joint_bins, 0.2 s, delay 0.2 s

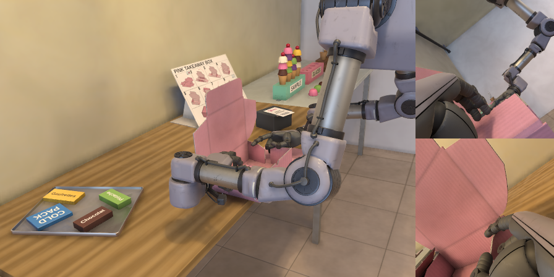R joints -19 13 100 98 -48 -13, 356 -107 847, 2 98 -22, 100 -2 2, 15, tips 27 45 93, 26 110 121, 5 41 66, -11 38 58, -27 36 54. L joints -2 23 91 107 -90 -91, 353 157 871, 0 -73 -68, 1 68 -73, 54, tips 15 -12 125, 24 -80 125, 5 -81 125, -14 -81 122, -35 -82 110. Torso joints 518. Base. Camera -138 1013 1387, 52 -77 -37, -84 -53 -6

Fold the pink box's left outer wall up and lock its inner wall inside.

128 128 128 128 128 128 43 128 128 128 128 128 128 128 128 127 128 128 128 128 128 128 123 117 152 95 130 147 135 128 131 128 128 125 128 128 129 128 128 127 128 128 128 128 128 128 128 128
